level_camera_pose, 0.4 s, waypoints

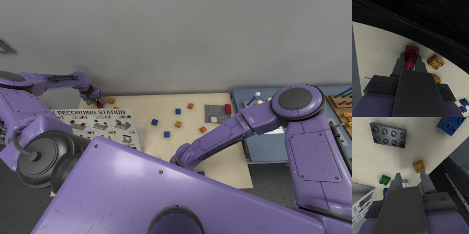R 6 699 49, -19 97 -16, 64 0 -77, 50. L -490 738 458, 0 100 0, 97 0 23, 30. Base. Head 20 64. Camera 757, 0 90 43, 100 0 0
R501675262481597484564500423050 L378685365500600500597500523030 B500500500 E500500

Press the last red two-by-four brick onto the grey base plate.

R480675257480597485561500421050 L378685364500600500597500523000
